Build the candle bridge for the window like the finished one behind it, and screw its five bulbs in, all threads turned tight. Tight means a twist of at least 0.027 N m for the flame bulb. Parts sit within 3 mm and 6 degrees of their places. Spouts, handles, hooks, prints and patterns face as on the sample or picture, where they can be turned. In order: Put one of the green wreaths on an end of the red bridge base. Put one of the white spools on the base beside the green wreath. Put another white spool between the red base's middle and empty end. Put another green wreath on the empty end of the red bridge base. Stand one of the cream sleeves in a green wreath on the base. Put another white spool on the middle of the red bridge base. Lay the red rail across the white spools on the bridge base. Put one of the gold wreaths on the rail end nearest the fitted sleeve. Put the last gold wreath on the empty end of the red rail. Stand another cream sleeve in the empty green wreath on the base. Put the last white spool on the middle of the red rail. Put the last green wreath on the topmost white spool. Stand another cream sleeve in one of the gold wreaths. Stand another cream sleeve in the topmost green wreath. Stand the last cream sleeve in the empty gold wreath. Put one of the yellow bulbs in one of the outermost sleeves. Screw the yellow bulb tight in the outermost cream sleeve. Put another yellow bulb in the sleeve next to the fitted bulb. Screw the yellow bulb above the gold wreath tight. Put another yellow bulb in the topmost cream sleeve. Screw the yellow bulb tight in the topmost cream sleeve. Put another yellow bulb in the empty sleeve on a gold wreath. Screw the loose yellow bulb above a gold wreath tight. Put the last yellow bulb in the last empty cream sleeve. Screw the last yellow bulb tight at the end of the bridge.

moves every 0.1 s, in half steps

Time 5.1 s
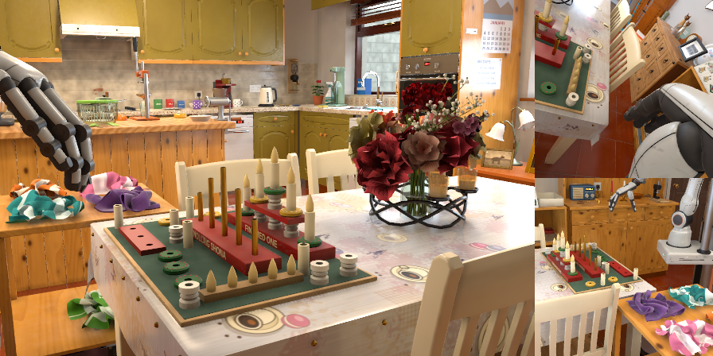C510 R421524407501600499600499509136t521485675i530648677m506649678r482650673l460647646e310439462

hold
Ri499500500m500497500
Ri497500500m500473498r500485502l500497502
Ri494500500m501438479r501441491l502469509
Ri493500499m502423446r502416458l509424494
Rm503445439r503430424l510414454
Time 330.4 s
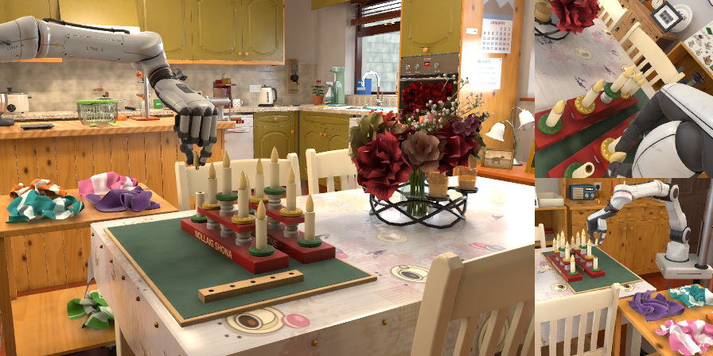C510 R458538553500600499585499447003t522548676i523581678m509564589r485561579l469559573e359480490

R495570509503498500500
R498552499
R498530496
R498510496
hold
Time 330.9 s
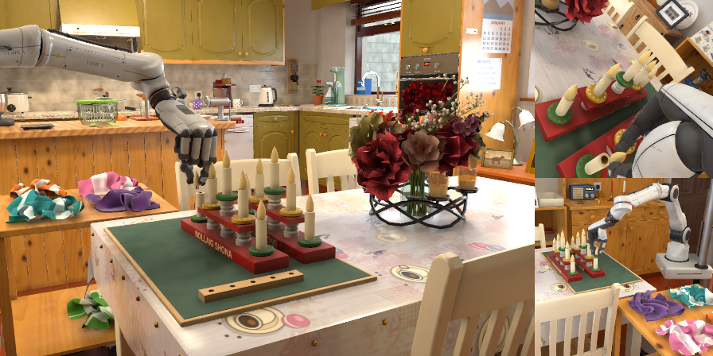C510 R458550555500600500585500448003t522548676i523581678m509564589r485561579l469559573e359480490

hold
R500498497
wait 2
R503500503503500503500
R508502506505500504500
R508506506505500504500
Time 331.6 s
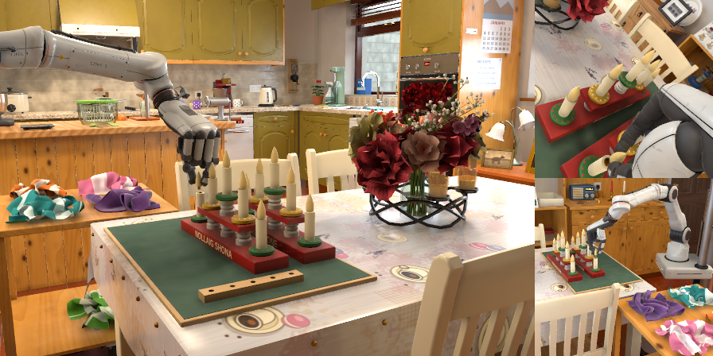C510 R459551556498600502585503448003t522548676i523581678m509564589r485561579l469559573e360481490

R503506503503500503500
R500506500
R500506497502500501500t503512497i501490497
R500506494
R500506494
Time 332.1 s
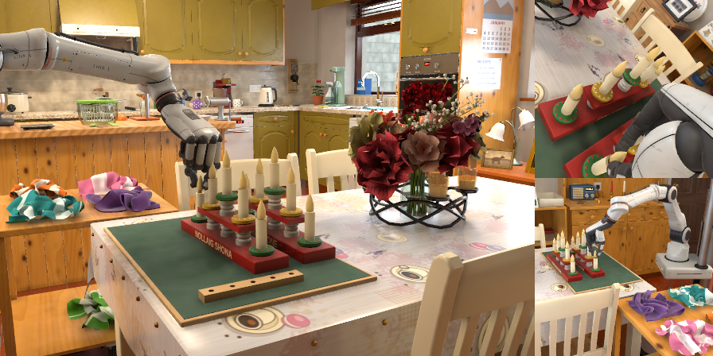C510 R460553556496600503585505448003t523548676i523581678m509564589r485561579l469559573e361482491

hold
R498502499
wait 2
Rt500506498i501494498m500500502r500499501l500500501
Rt500496500i500504500m500500503r500499503l500499502
Rt498495500i501505500m500499504r500499503l501499503
Rt493497500i506503500m500499504r500500503l501499503
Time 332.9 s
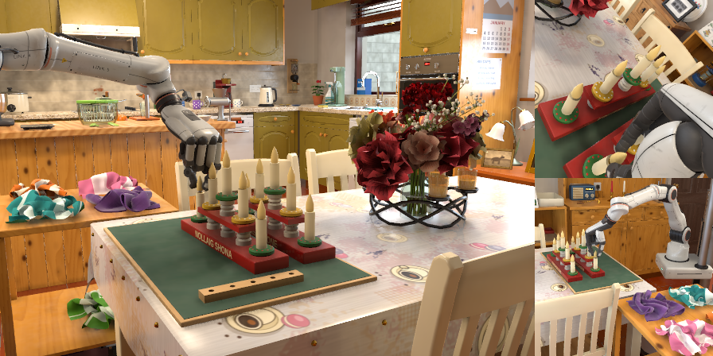C510 R460554556497600503585504448007t522545676i523583678m509563592r485560582l469558575e361482491

Rt488502500i511499500r500500503l501500503
Rt486506500i513494500m500500503
Rt491508500i509493500r500500502l501500502
Rt500509500i502491499m500500502
Rt507512499i495489497r500499501
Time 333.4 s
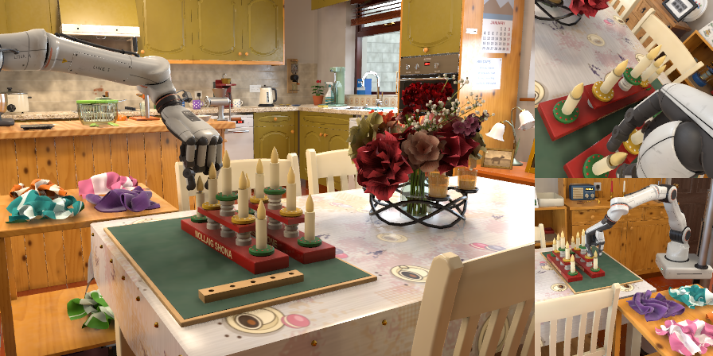C510 R460554556497600503585505448000t508551676i538577678m509563596r486560586l469558578e361482491

Rt510513498i493487496m500500501r500499501l500500501
Rt511508499i495491497m500500501
Ri496492497r500500501
Rt511508498m500500501
Rt512509497i496491496
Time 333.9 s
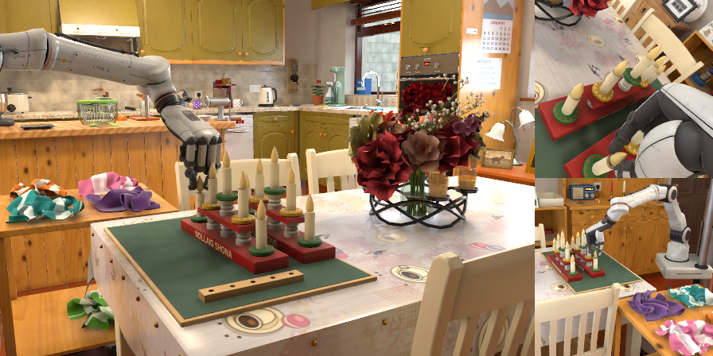C510 R460554556497600503585505448000t512552677i533577678m509562597r486559587l469558579e361481491

Rt512510496i495490495l501500501
Rt513511496i495490495
Ri495489495
R498498499t510514496m500500501
Ri498488496
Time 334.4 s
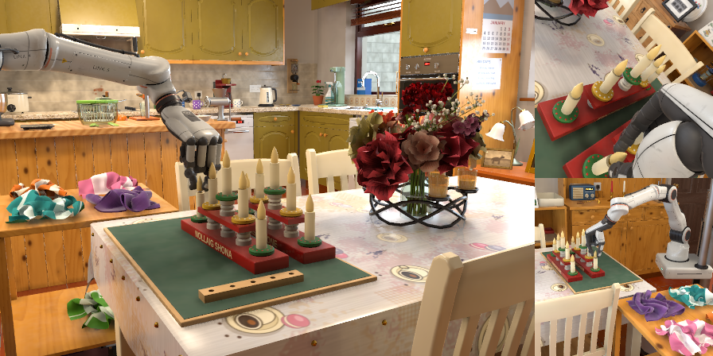C510 R460554556497600503585504448002t520548677i525580678m509563598r486559587l469558580e361481491

Rt503499499i498502500
Rt502496499i499505500
Ri500505500
R498498499t496498500i504503500
Rt490501500i510500500r500500501
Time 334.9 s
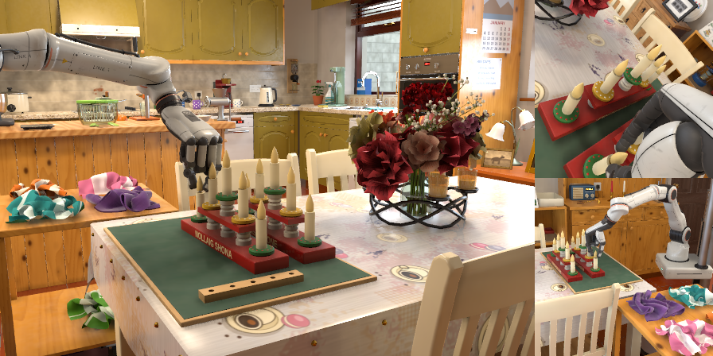C510 R460554556497600503585504448008t523544676i523584678m509563599r486559587l469558580e361482491

Rt486505500i513495500
Rt488507500i511493500
Rt495508500i504492500
Rt504511499i497490498
Rt510513498i494487496
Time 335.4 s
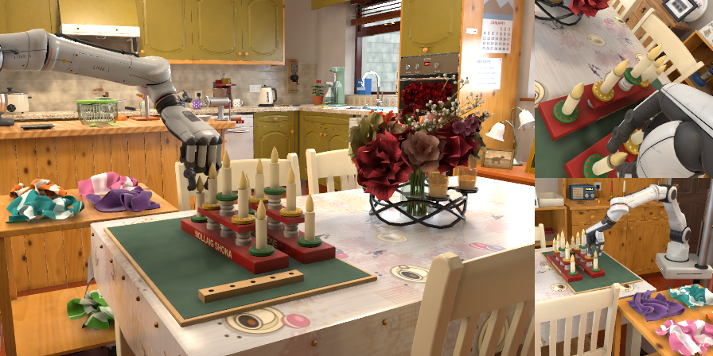C510 R460554556497600503585505448000t508553676i536576678m509563599r486559588l469558580e361482491

Rt512508499i495491497
hold
Rt511508498i495492496
Rt511509498
Rt511510497i495491496
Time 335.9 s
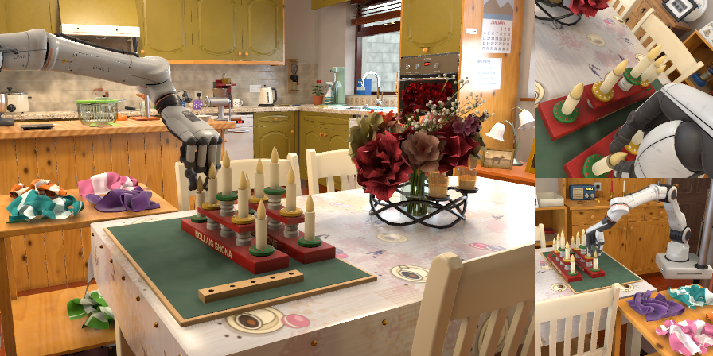C510 R460554556497600503585505448000t513551677i532577678m509563599r486559588l469558580e361482491

Rt512511496i496490495
Ri495489495
Rt511513495i496488495
Rt510514496
Rt504500499i498501500
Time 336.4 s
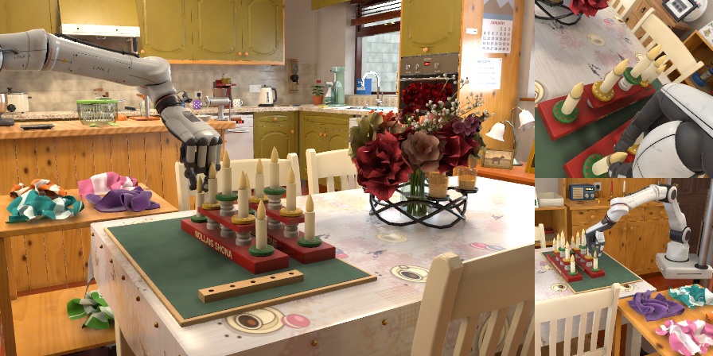C510 R460554556497600503585504448003t521547677i524580678m509563599r486559588l469558580e361482491

Rt502498499i499504500
Rt501496499i499505500
R498498499t499497500i502504500
Rt493499500i507501500
Rt487504500i512497500
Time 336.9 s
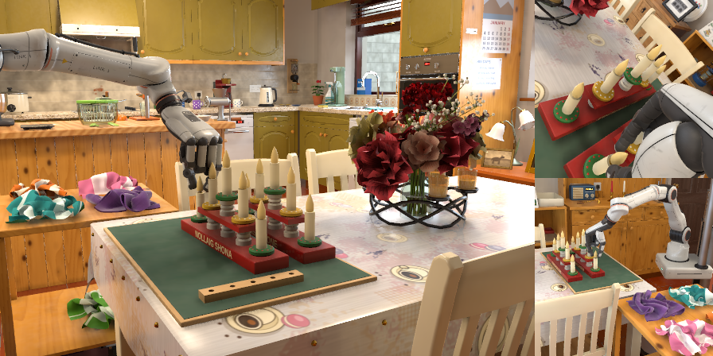C510 R460554556497600503585505448009t522543676i524585678m509563599r486559588l469558580e361482491

Rt486507500i512494500
Rt492508500i507493500
Rt501509500i500491499
Rt508512499i495488497
Rt510512498i494487496
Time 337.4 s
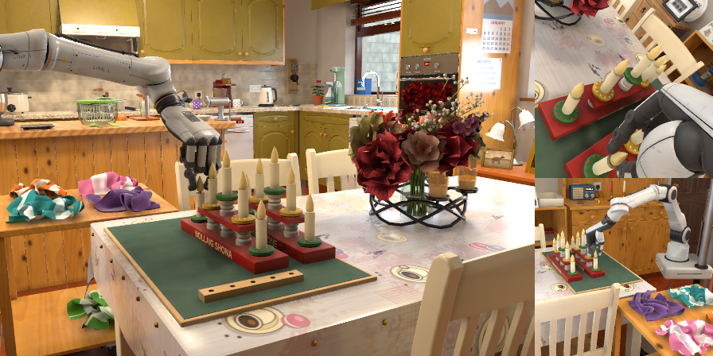C510 R460554556497600503585505448000t509553676i536575678m509563599r486559588l469558580e361482491

Rt511508499i496491497
Ri496492497
Rt512508498i496492496
Rt512509497i495491496
Rt513510496i495490495
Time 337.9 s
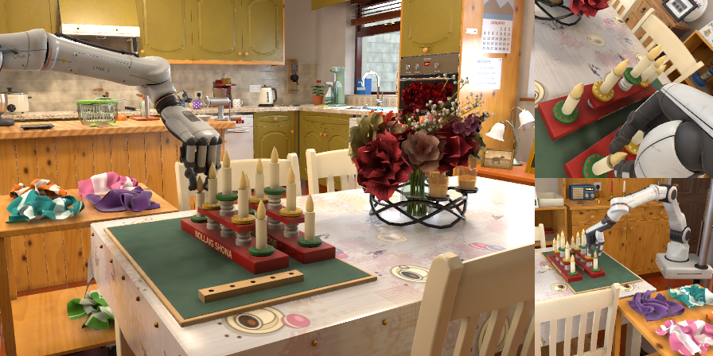C510 R460554556497600503585505448000t513551677i532578678m509563599r486559588l469558580e361482491

Ri495489495
Rt511513496i495489495
Rt510514495
hold
Rt503499499i499502500
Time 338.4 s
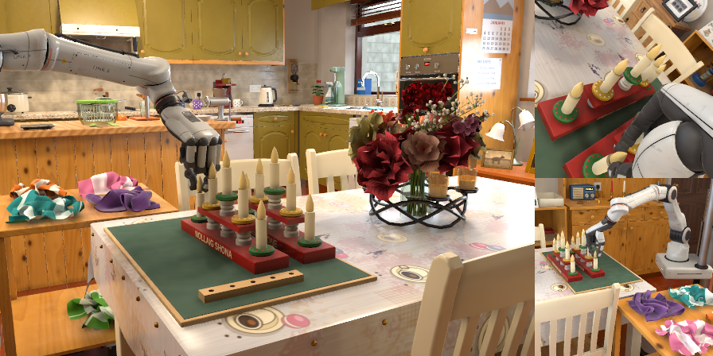C510 R460554556497600503585504448002t521548677i523580678m509563599r486559588l469558580e361482491

Rt501496500i499505500
Rt500496500i500505500
R498498499t495498500i505503500
Rt489502500i510499500
Rt486506500i513495500
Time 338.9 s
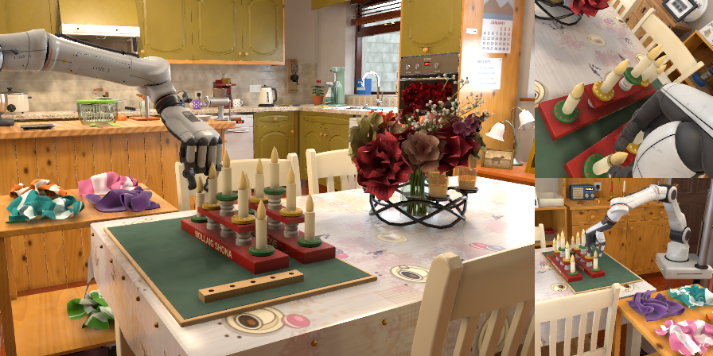C510 R460554556497600503585505448009t519544677i526585678m509563599r486559588l469558580e361482491

Rt490508500i510493500
Rt497508499i503492499
Rt506511499i497489498
Rt510512498i494487496
Rt511508499i495491497
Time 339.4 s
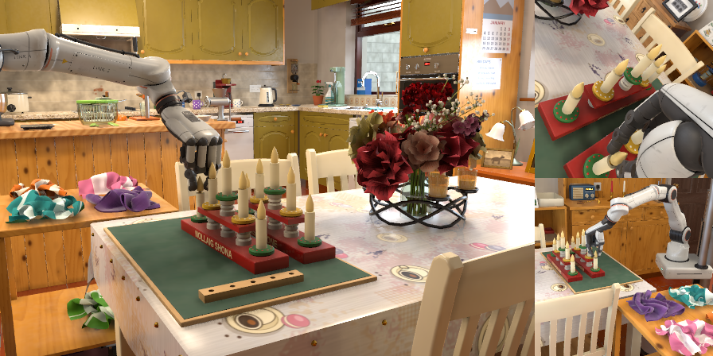C510 R460554556497600503585505448000t509554676i535575678m509563599r486559588l469558580e361482491

Rt511507499
Rt512507498i496492496
Ri495491496
Rt512510497i494491496
Rt512511496
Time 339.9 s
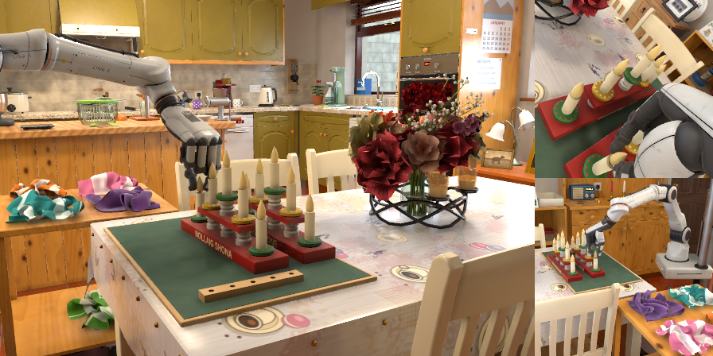C510 R460554556497600503585504448000t514550677i530578678m509563599r486559588l469558580e361482491

Ri496489495
Rt511513495i497488495
hold
Rt503500500i497501500
Rt502497500i499504500
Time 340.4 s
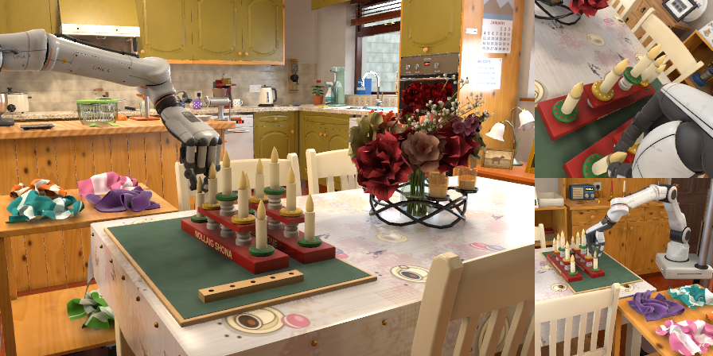C510 R460555556497600503585504448003t522547677i524580678m509563599r486559588l469558580e361482491

Rt501496500i499505500
Rt498497500i503503500
Rt491500500i508501500
Rt486505500i512497500
Rt487507500i512494500
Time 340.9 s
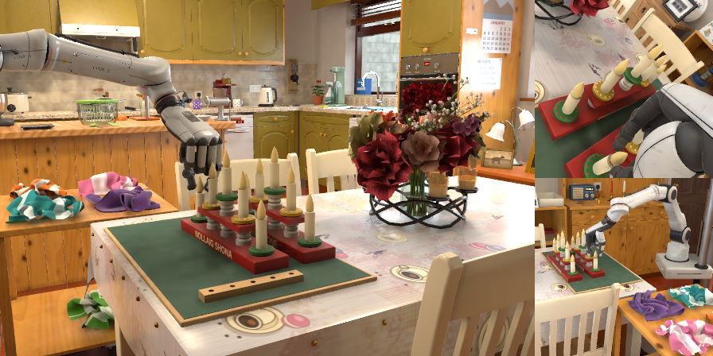C510 R460554556497600503585505448007t514545677i531584678m509563599r486559588l469558580e361482491

Rt494508499i506493499
Rt503510499i499490498
Rt509513498i494487497
Rt510512498i494487496
Rt511507499i496491497
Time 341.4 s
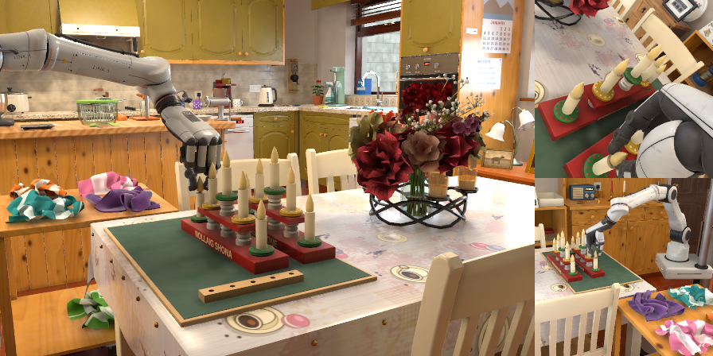C510 R460554556497600503585504448000t510553677i534575678m509563599r486559588l469558580e361482491

Ri496492496
Rt512508498i496492496
Rt512509497i495491496
Rt512510496i495490495
Rt512512496i495489495
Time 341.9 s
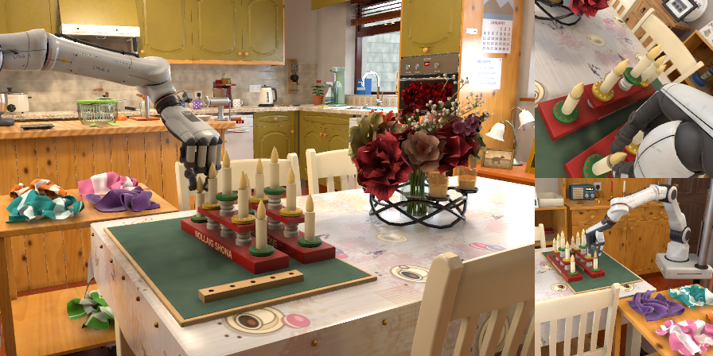C510 R460554556497600503585504448000t515549677i530579678m509563599r486559588l469558580e361482491

Rt511513496i496489496
Ri497488496
Rt508515496
Rt502498499i499503500
Rt501495499i500505500
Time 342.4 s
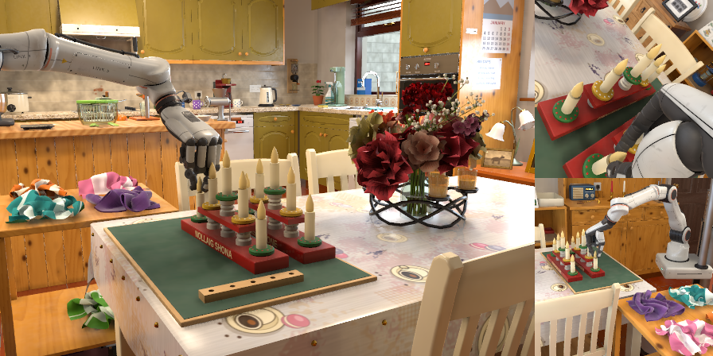C510 R460554556497600503585504448003t522547677i523581678m509563599r486559588l469558580e361481491

Rt499496499i502505500
R498498499t494498500i506502500
Rt488503500i511498500
Rt486507500i512494500
Rt491508500i509493500
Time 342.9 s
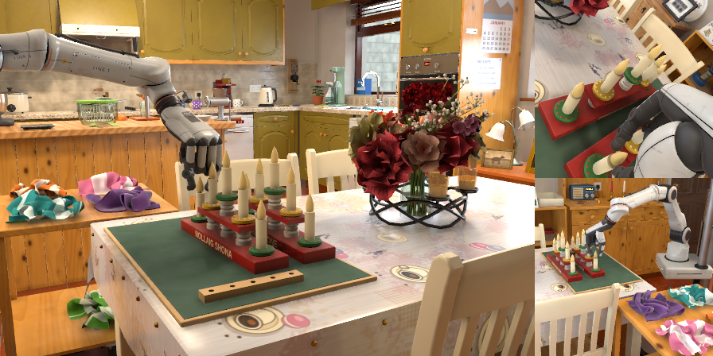C510 R460555556497600503585505448005t511546676i534582678m509563599r486559588l469558580e361482491

Rt499509500i502492499
Rt507511499i496488497
Rt510513498i493487496
Rt511508499i495491497
hold
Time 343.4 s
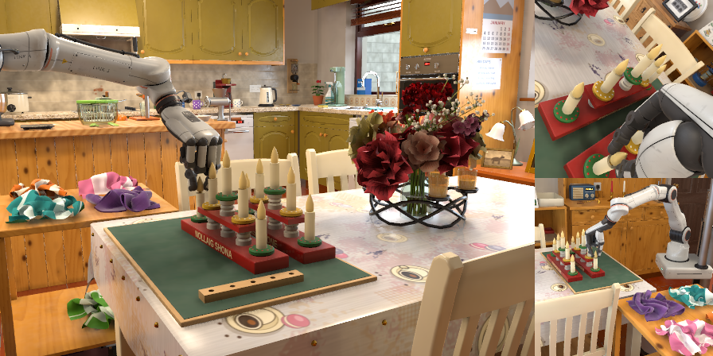C510 R460554556497600503585505448000t510554677i534575678m509563599r486559588l469558580e361482491

Rt512508498i496491496
Rt512509497i495491496
Rt512510496i494491495
Rt512511496i495490495
Ri496489495
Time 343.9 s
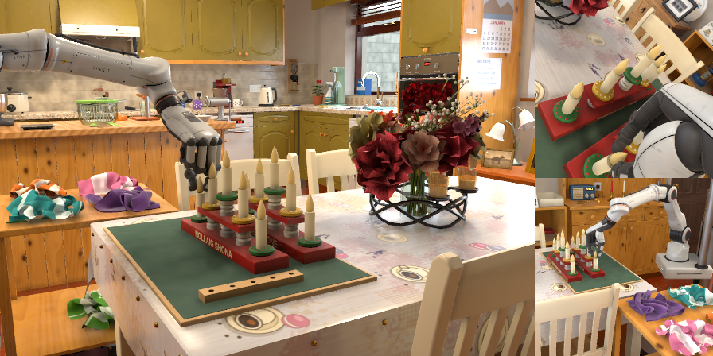C510 R460555556497600503585504448001t517549677i528579678m509563599r486559588l469558580e361482491

Rt510514496i497488496
hold
Rt503499499i498501500
Rt501496499i499504499
Rt500496499i500505499
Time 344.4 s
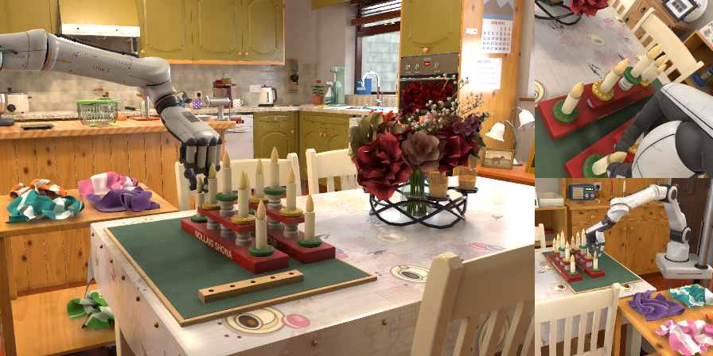C510 R460555556497600503585504448004t522546677i523581678m509563599r486559588l469558580e361482491

R498498499t496498500i504503500
Rt490501500i509500500
Rt486505500i512495500
Rt488507500i511493500
Rt496508500i505492500
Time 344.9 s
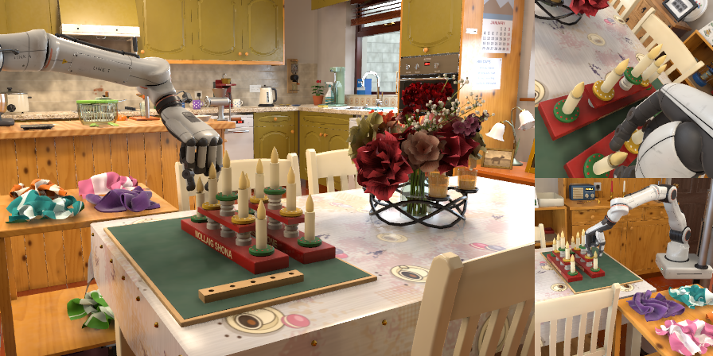C510 R460555556497600503585505448003t509548676i536581678m509563599r486559588l469558580e361482491

Rt504511499i498490498
Rt510513498i494487496
Rt511508499i494491497
Rt511507499
hold
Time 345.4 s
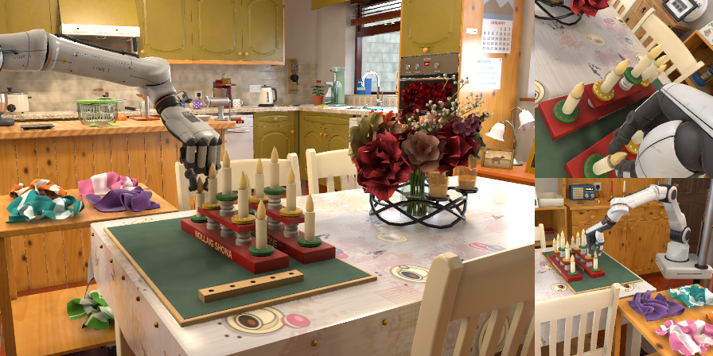C510 R460555556497600503585504448000t511552677i533576678m509563599r486559588l469558580e361482491

Rt511509497i496491496
Rt511510497i495490496
Rt512511496i495490495
Rt512512496i496489495
Ri496488495
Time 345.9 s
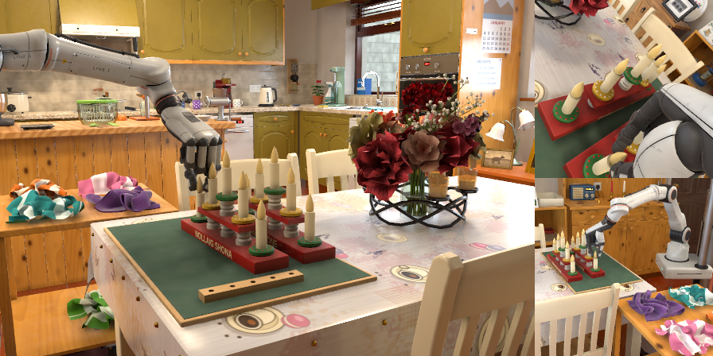C510 R460555556497600503585504448001t518548677i528579678m509563599r486559588l469558580e361482491

Rt509514495
Rt504500500i497501500
Rt502498499i499504500
Rt501496500i500505500
R498498499t498497500i502504500
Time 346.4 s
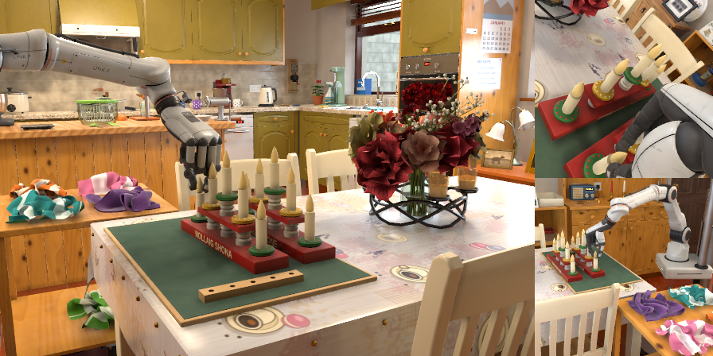C510 R460555556497600503585504448007t523545677i523583678m509563599r486559588l469558580e361482491

Rt492499500i507501500
Rt487503500i512497500
Rt487507500i513493500
Rt492508499i507493499
Rt501510499i500491498
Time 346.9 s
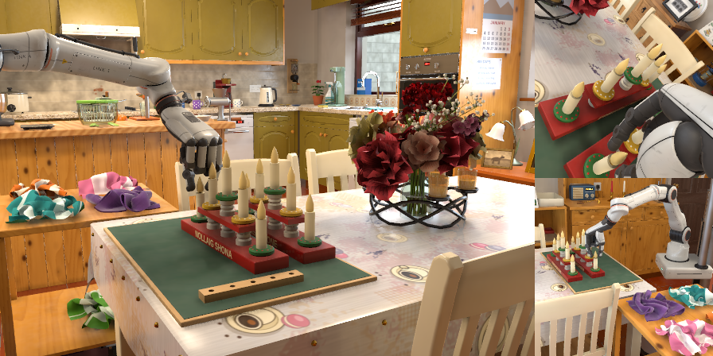C510 R460555556497600503585505448002t508548677i537580678m509563599r486559588l469558580e361482491

Rt508512498i495488497
Rt510512498i494487496
Rt511507499i495491497
Rt511507499
Rt511508498i495492496
